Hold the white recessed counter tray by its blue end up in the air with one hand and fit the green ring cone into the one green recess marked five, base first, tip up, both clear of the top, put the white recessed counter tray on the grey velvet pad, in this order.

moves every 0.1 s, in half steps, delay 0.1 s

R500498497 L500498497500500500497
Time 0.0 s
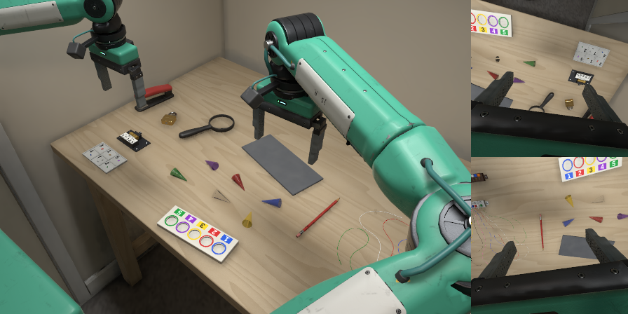C541 R521621392500600500421500561110e554578304 L435621438500600500421500562110e342579433

R496504495500504500500 L502504497500496500500
R492514494500512500500 L507512498501488498494
R486526492500522500500 L513522500504478498500
R480534490500530500496 L517532500504470498495
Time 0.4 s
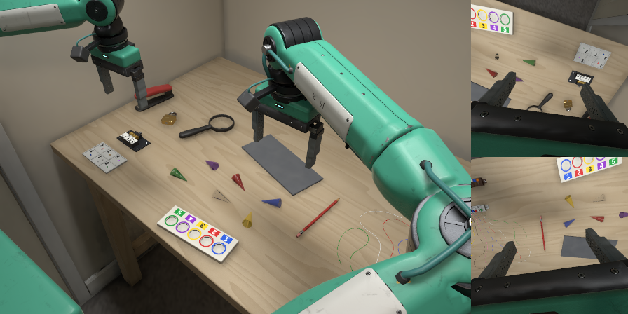C541 R520624391500600499427500568110e554579304 L436624438501600501416500554103e343580434

R477540490500534500500 L520538500504466498500
R476544489502536501495 L520538500504464498495
R475544486502536501500 L521538498504464498500
R477542488500536500500 L520538497506464499494e524498505
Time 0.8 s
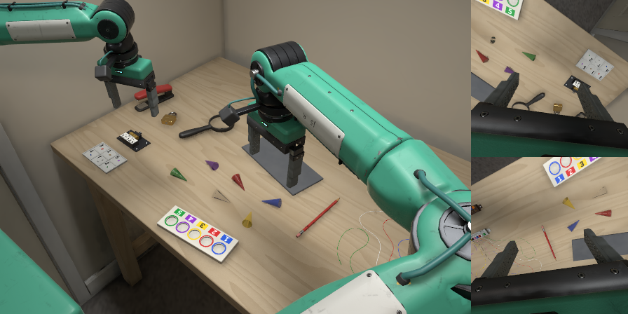C541 R515633389499600500445500583105e555581304 L440632439501600504406500533093e346581435

R476542489500536500500 L518538499506464499500e525496504
R474542488500536500497e498502506 L520538500506464499495
R474542488500536500500e499502504 L520540500506464499500
R476542489500536500500 L520540500506464499495
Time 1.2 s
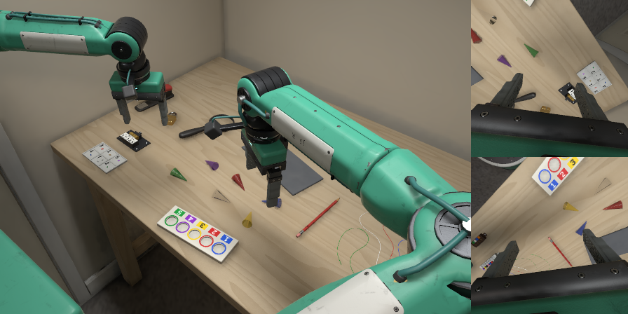C541 R509644387500600500474500596102e555582305 L445642439499600509400499502082e352581436

R477544488500536500500 L520540500506464499500
R477544488503536500500 L520538500506466499495
R476544489502536501500 L517538500504466501500
R474542488500536500496 L518538499504464501495
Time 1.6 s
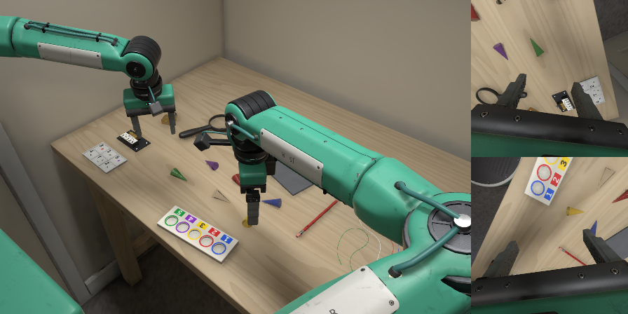C541 R504654385500600500501500600102e555585307 L450651439496599512403499475072e359582438

R474542488500536500500 L518538499506464502500
R476542489500536500500 L517540498506464502495e545504504
R477544488500536500500 L518538499504464501500
R476544489500536500500 L517538500504464501495
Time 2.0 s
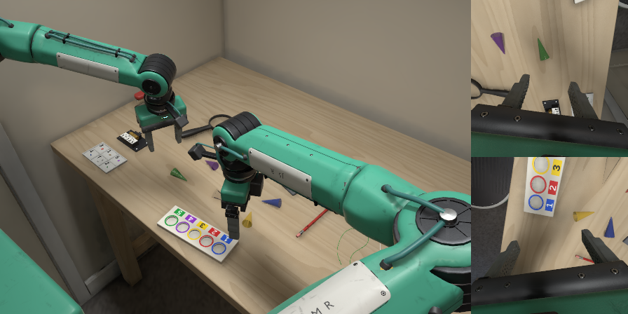C541 R498664382500600500529500596098e554588310 L454660440491599514414500449062e368583439

R476542489500536500500e494510518 L518540499505464504500
R476538489502534501497 L518540499505464504495
R482532491502528501500 L517538498503466502500
R486524492500520500500 L517534498503466502500
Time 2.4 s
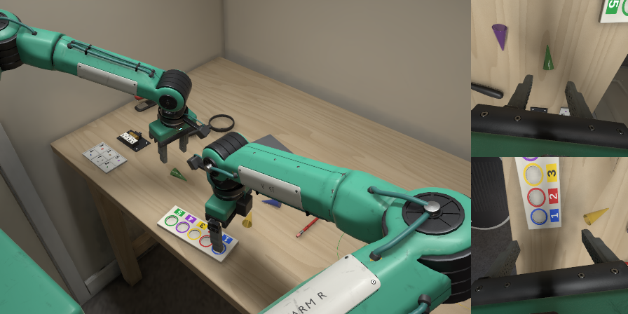C541 R493673381500600500552500585095e553590314 L458669440485598513432500427052e377587439

R492514494500512500500 L514530498503472502500
L510522497503480502500
L504512498502488501500e520500497
Le511500498
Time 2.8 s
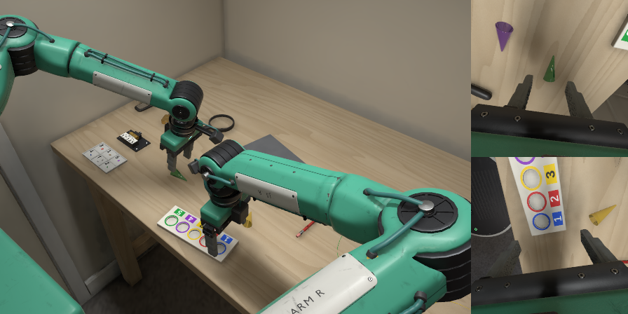C541 R492675380500600500557500582095e553591314 L460675440481597512444500417052e382589439

hold
R498498499
hold
hold
L500496497
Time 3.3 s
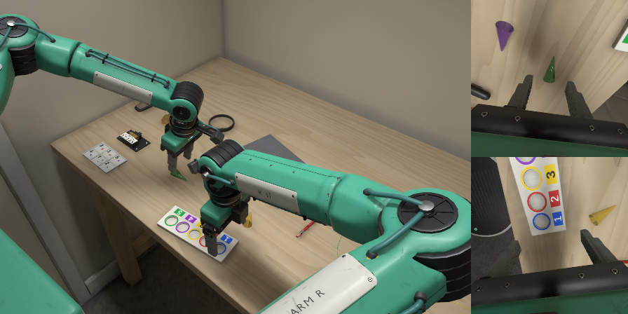C541 R492675380500600500557500582095e553591314 L460675440481597512445500417052e383589439

R498496496
L500496497
hold
hold
R500502500 L500500497
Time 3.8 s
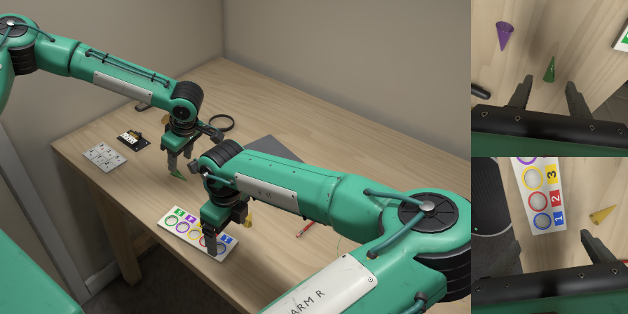C541 R492674380500600500557500582095e553591314 L460674440481597512445500417052e383588439

R498514499 L497514498
R496530499 L494528498500502500500
R493540500501498498500 L493536500
R494540498 L494538498
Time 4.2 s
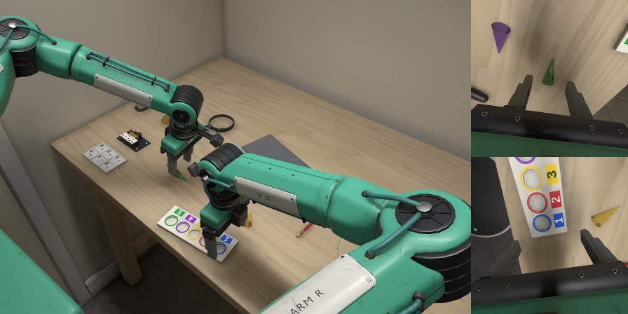C541 R492679380500600500557500582095e552594316 L460679440481597512444500417052e383591440

R497532498 L496532499
R497524498 L497522498
R498520499 L497518498
R498518499e497506508 L498516499e507506500
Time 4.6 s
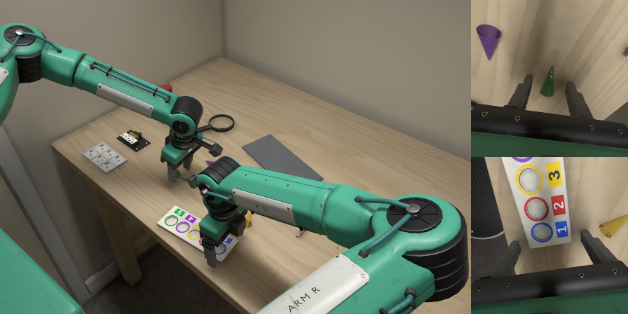C541 R491686380500600500556500583095e552597318 L459685440481598512444500417052e384594440

R500510497 L498508499
L498500499
hold
R498498499
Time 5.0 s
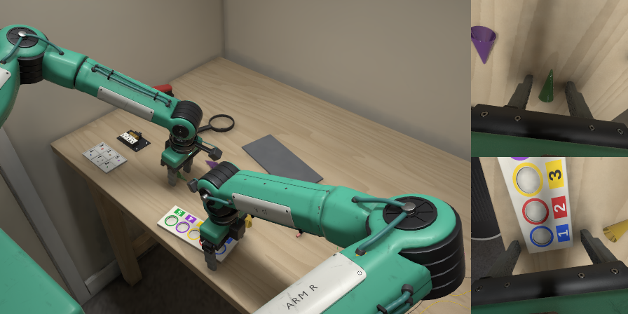C541 R491688380500600500556500583095e552597318 L459687440482598512444500417052e384595440

R498498499500500500460 L500498497500500500463
R498498499500500500460
R500498497500500500460
R500498497500500500460
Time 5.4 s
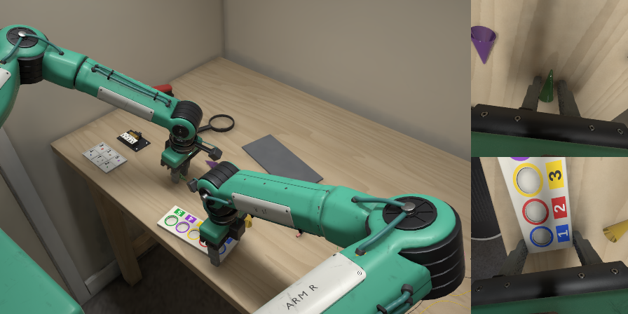C541 R491688380500600500556500583069e552597318 L459687440482598512444500417018e384595440

R500498497500500500490
R498498499500500500490
R498498499500500500490 L500498500500500500496
hold
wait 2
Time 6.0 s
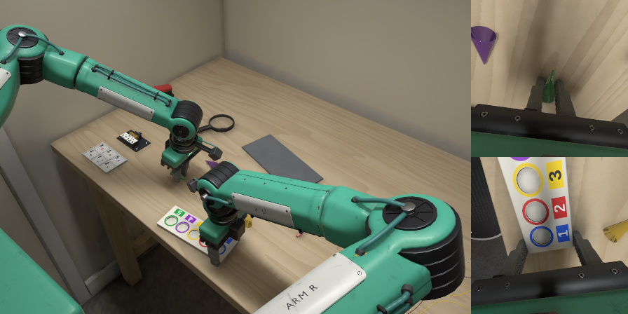C541 R491688380500600500556500583069e552597319 L459687440482598512444500417018e384595440

hold
R501478498 L500476497
R502456501 L501450498500500497500
R507436508500502500500 L507430500498498493500
R517428520500504500500 L512426504491496488500e477478498
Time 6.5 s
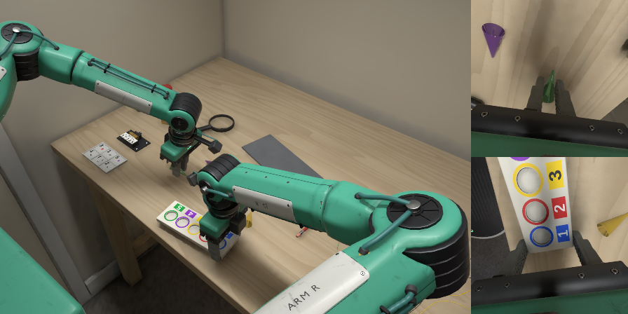C541 R492680381500600500557500583069e552593317 L460678440484598511444500417018e381591440

R536442542500508500500 L523444510486492479500e472494501
R554464561500512500500 L533468513483490472500e471514505
R563478573502514501500 L536482515483488470500e472522507
R565482574503516500500 L536484515483488470500
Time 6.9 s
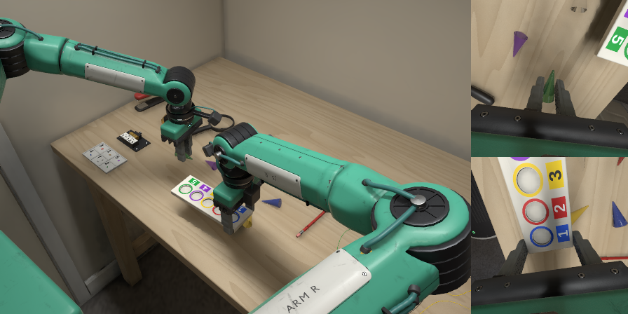C541 R503671394500600499563500578069e551591317 L466670443502600499451500413018e374592441

R563484573501516498500 L536484512483488467500
R565484574501514498500 L535484514483488467500
R563484575503514500500 L535484517484488468500
R565484574503514500500e474510538 L536482515487488468500
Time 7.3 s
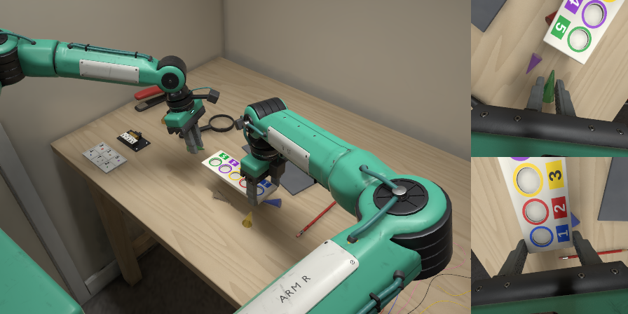C541 R515668408500600499571500571069e549593322 L474667446524596488458499409018e369597442

R566486572501516498500 L536480515487488468500
R565484574501516498500 L536480515487490465500
R561486571503514500500 L535480517488488466500
R557486563503512500500 L535480517488488466500e489530502
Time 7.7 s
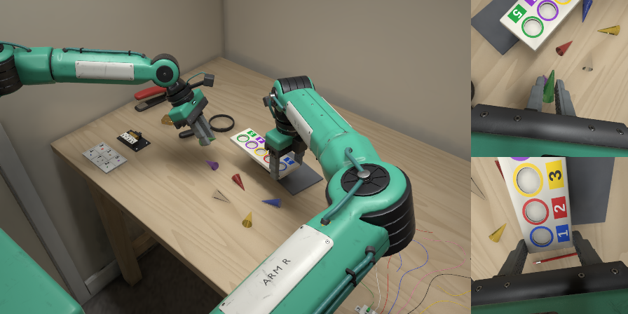C541 R530665425500600499579501562069e542596332 L482663450548586481465499406018e364604443

R544488548502510497500 L536478515489488464500
R529490532502506497500 L535478517489488464500
R515494514 L535478517491488466500
R506498502 L535478517491488466500
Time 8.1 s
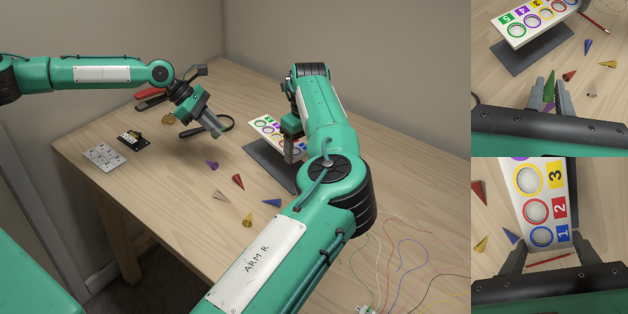C541 R538664435501600500582500557069e533600341 L491658455573566480475498403018e360613443

L535476517491488466500
L534478518494488465500
L533476520495488464500
R498498496502502501500 L534476518495488464500
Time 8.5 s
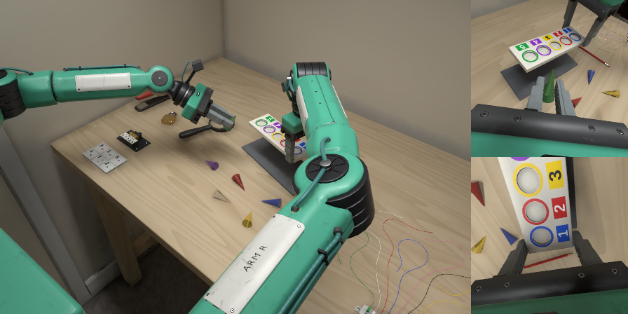C541 R538664435501600500582499557069e533600341 L498654458587546483482498402018e360621443

L534476518495488464500
L532476517495488464500
L531476519497490465500
R500496497 L531478519497490465500
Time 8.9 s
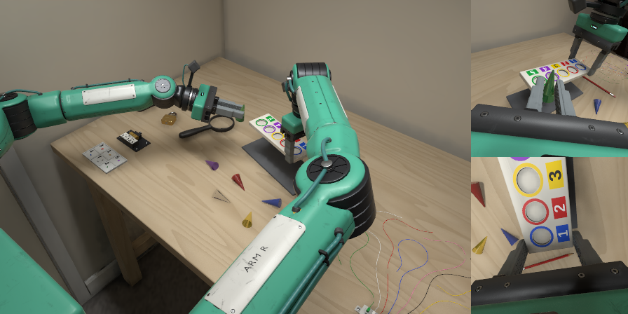C541 R538664435501600500583499556069e533600341 L506648464598517490490497401018e363640440

L532490514497490470500
L532504507498492479500
L532516501498496489500
L527522498501498496500
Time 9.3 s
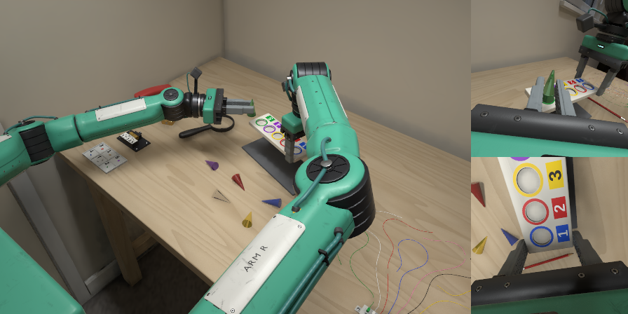C541 R538664435501600500583499556069e533600341 L513649467600500495495496400018e371654435

L516514495
hold
hold
hold
hold
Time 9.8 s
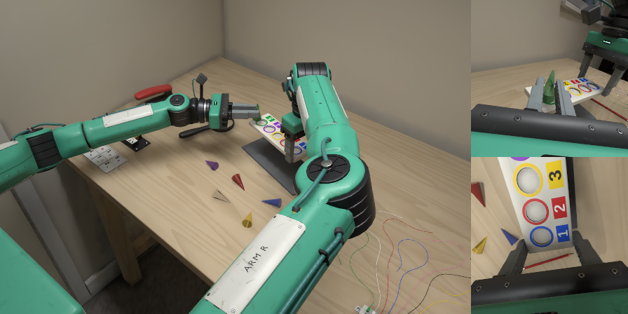C541 R538664435501600500583499556069e533600341 L515651466600500495495497400018e373656434

hold
hold
L501496496
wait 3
L506498495
L512500491
L514500491
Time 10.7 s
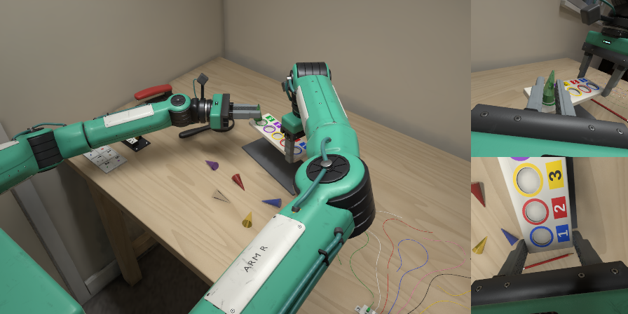C541 R538664435501600500583499556069e533600341 L516651466600500495495497400018e374656434

L513500492
L506500495
L501500496
L500500497
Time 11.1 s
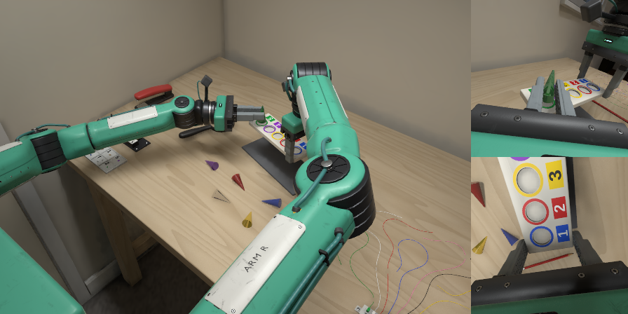C541 R538664435501600500583499556069e533600341 L518652465600500495495497400018e376657434

L500502497
hold
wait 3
L500498497
L500502497
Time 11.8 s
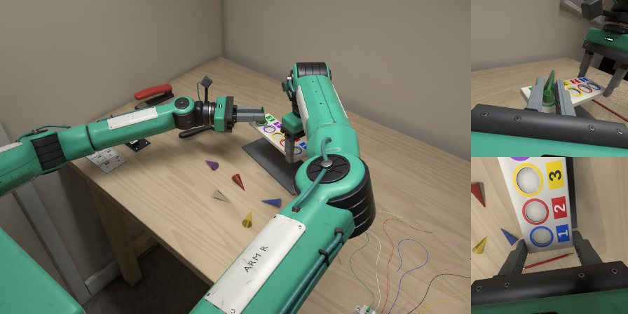C541 R538664435501600500583499556069e533600341 L518652465600500495495497400018e376657433

L500504497
L500506497
L500506497
hold
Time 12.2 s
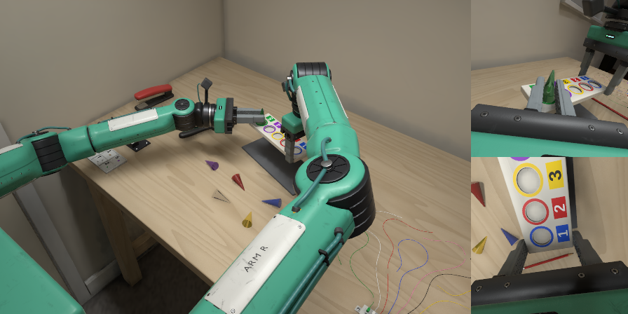C541 R538664435501600500583499556069e533600341 L518654465600500495495497400018e376659433

hold
hold
L500498497500500500526
hold
hold
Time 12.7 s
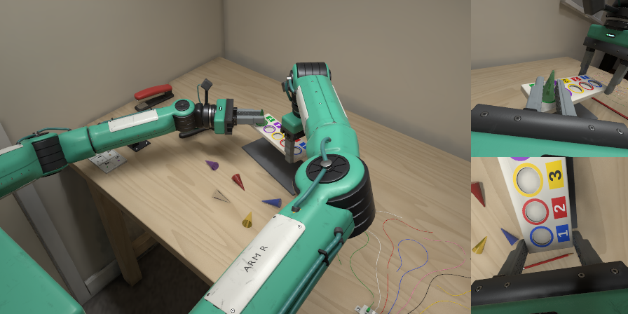C541 R538664435501600500583499556069e533600341 L518654465600500495495497400030e376659432

hold
hold
hold
L480494497
L460488497
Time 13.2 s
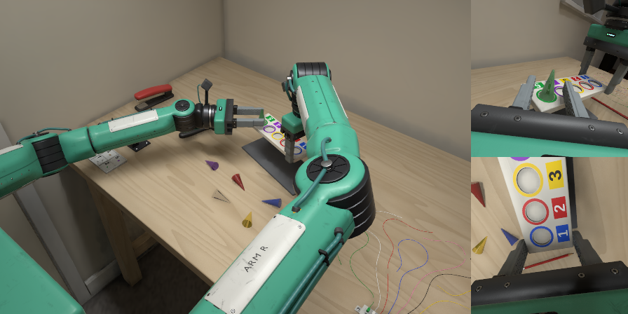C541 R538664435501600500583499556069e533600341 L518654465600500495495497400044e376659432

L448476499
L447464500
L450446500
R501500498 L456434499
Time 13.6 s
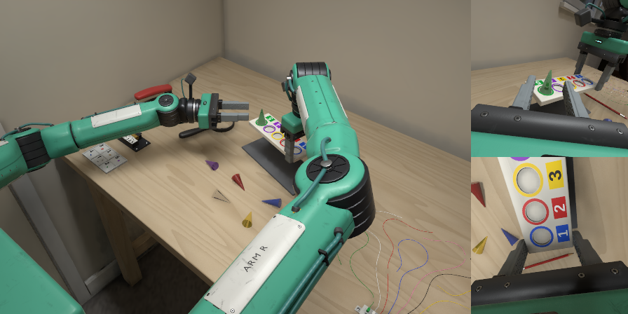C541 R538664435501600500583499556069e533600341 L507649466600500496496497400044e365656434

R504514501 L464442498
R506530505 L477460498
R508544506 L490478497
R506554505
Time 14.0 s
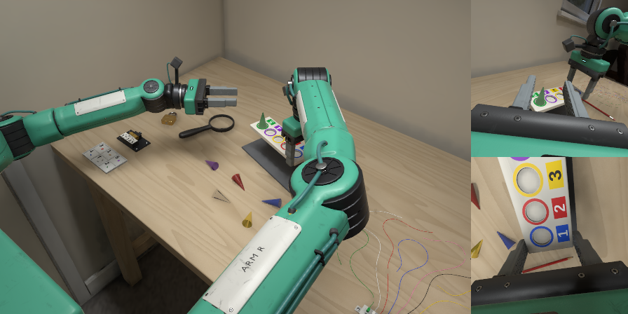C541 R539670437500600500583500556069e531604343 L500638466600500496496497400044e357648437

R506554502
R503550500
R500542497
R499532494
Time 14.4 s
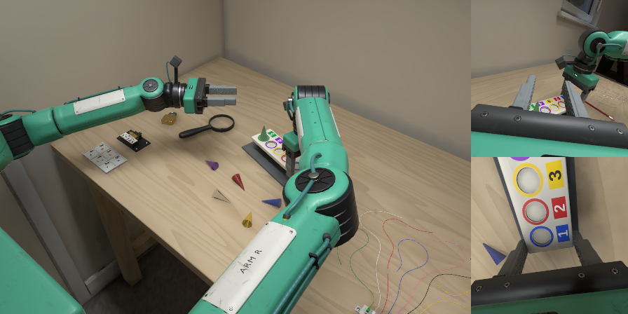C541 R540682438500600500583500556069e530611345 L500638466600500495495497400044e357648437

R501514496
hold
hold
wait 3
R499496494
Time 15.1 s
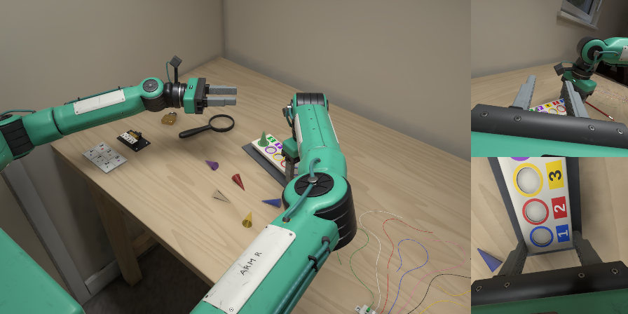C541 R540684437501600500583499556069e530613345 L500638466600500495495497400044e357648437

hold
R501496496
hold
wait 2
R500502497
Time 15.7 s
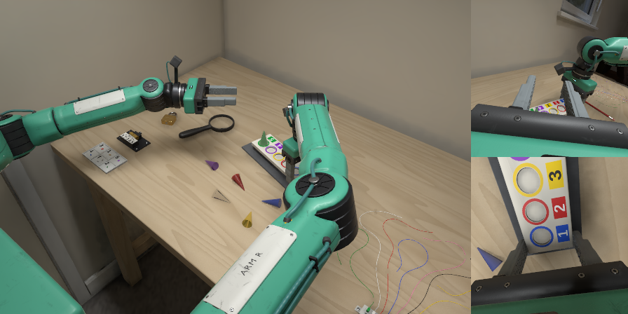C541 R540684437501600500583499556069e530612345 L500638466600500495495497400044e357648437

R500504497
R500504497
R501504496
R499504494
